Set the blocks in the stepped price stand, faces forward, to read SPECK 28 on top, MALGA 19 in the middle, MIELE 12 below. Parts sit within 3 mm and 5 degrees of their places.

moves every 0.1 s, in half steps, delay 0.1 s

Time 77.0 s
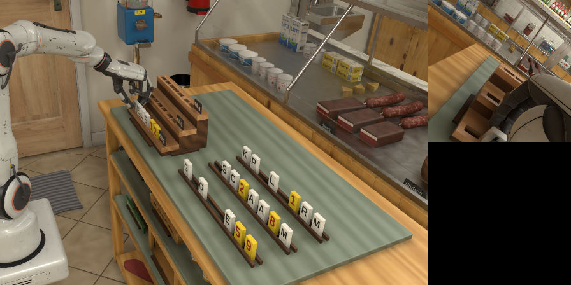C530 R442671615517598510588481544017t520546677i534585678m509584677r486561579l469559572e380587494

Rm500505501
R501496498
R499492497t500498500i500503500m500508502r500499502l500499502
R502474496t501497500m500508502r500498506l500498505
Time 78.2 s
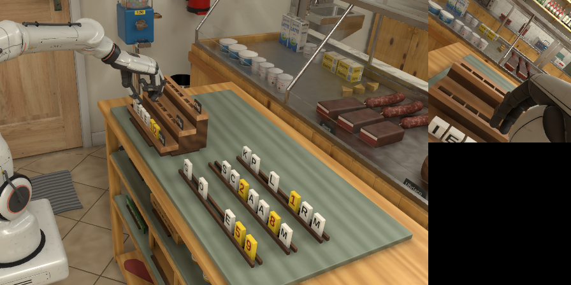C530 R458656587516598510588481544024t521544677i533589678m509589678r486557594l470556584e372587473

R553498401
R553498403
R555500402499502497500
R554500404
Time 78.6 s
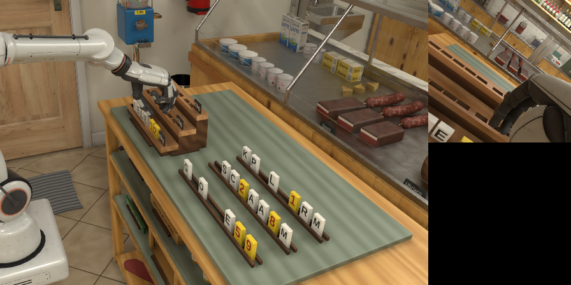C530 R468656568517598511587480544024t521544677i533589678m509589678r486557594l470555585e363589465

R557500403
R559500404
R561502405499500497500
R563504410
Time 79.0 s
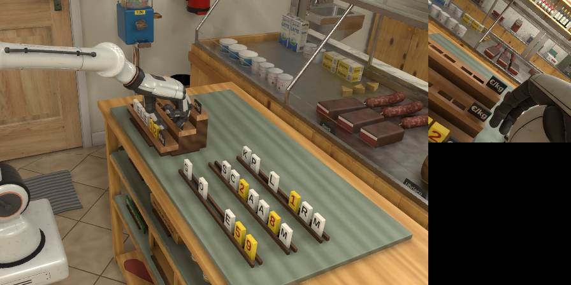C530 R482657545518598511587479544024t521544677i533589678m509589678r486557594l470555585e355590468

R564504411
R569506411
R569508411499502497500
R570508414
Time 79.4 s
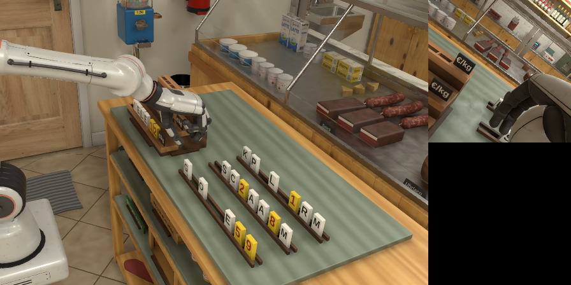C530 R497658526519598511587478544024t521544677i533589678m509589678r486557594l470555585e358588477

R571508416
R572508419497500496500
R573510417
R573510417
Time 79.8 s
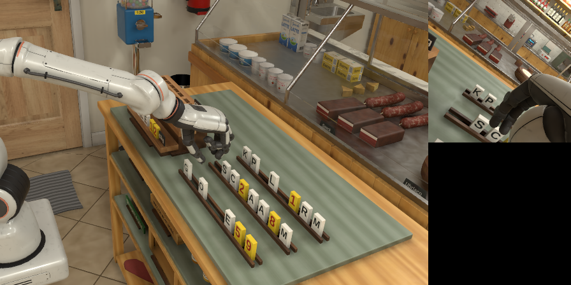C530 R510660511520597511587477544024t521544677i533589678m509589678r486557594l470555585e370586481

R573508417499502497500
R571508416
R570508418
R569508420499500497500
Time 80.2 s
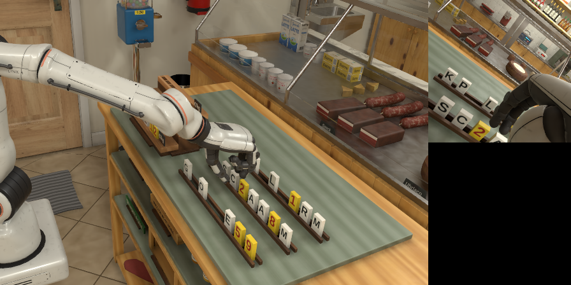C530 R526662492520597511587477544024t521544677i533589678m509589678r486557594l470555585e387587480

R569508420
R569508420
R571508421
R569508420
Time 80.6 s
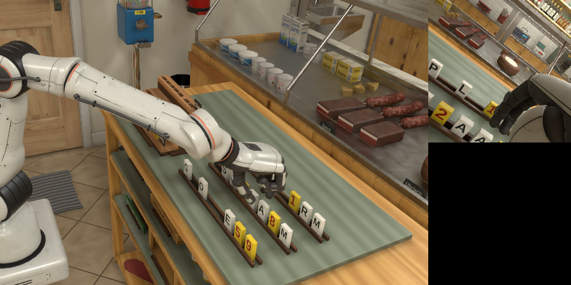C530 R544664472520597511587477544024t521544677i533589678m509589678r486557594l470555585e405591474

R565510424
R553512439
R538514458
R517506479
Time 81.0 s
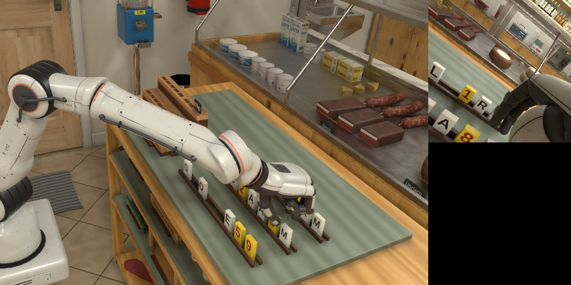C530 R554667460520597511587477544024t521544677i533589678m509589678r486557594l470555585e418598467

R503500495
hold
hold
hold
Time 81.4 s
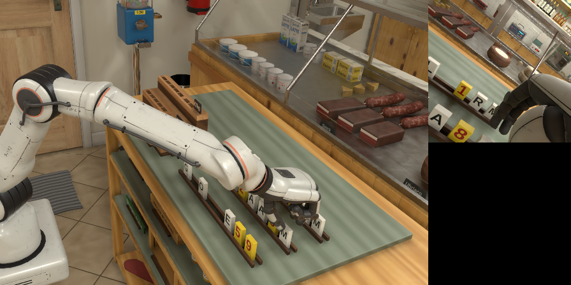C530 R555667459521597511587476544024t521544677i533589678m509589678r486557594l470555585e419598467

hold
R496496503
R496496505
hold
hold
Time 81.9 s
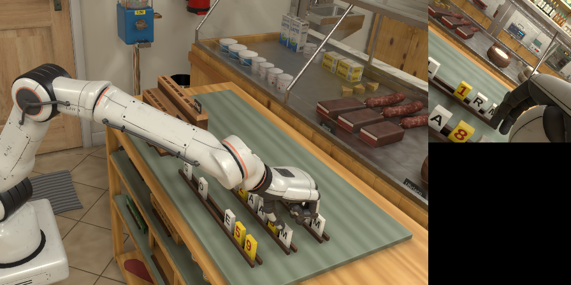C530 R554667460521597510587476544024t521544677i533589678m509589678r486557594l470555585e418597467

hold
R497508501
R497518501
R500526500
